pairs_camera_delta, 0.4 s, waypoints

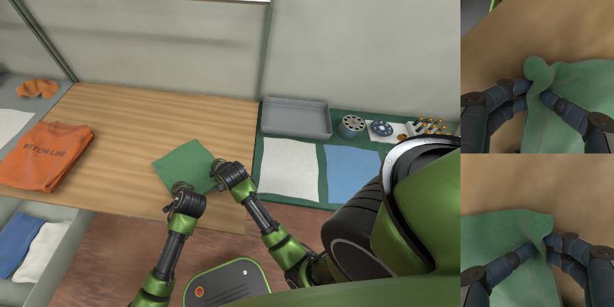R -50 122 863, -13 49 86, 42 82 -40, 9, tips 0 -12 141, 12 15 144, -12 14 144. L -165 190 817, -1 42 91, -64 -70 32, 8, tips 0 11 141, 12 -14 144, -12 -14 144. Base. Head -20 56. Camera 1602, 0 -56 -83

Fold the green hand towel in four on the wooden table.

R: position x=-2 y=-3 z=+5 rotation rx=+2.2 ry=-0.7 rz=+0.5 grip=+3 thumb thumb_x=+0 thumb_y=-2 thumb_z=+2 index index_x=+0 index_y=+0 index_z=+2 middle middle_x=+0 middle_y=+1 middle_z=+1 | L: position x=-3 y=-1 z=+4 rotation rx=+1.6 ry=-1.3 rz=+0.8 grip=+4 thumb thumb_x=+0 thumb_y=+3 thumb_z=+3 index index_x=+0 index_y=+0 index_z=+1 middle middle_x=+0 middle_y=-1 middle_z=+1 | base forward=+0 left=+0 turn_left=+0.0 | head pan=+0.1 tilt=-0.1
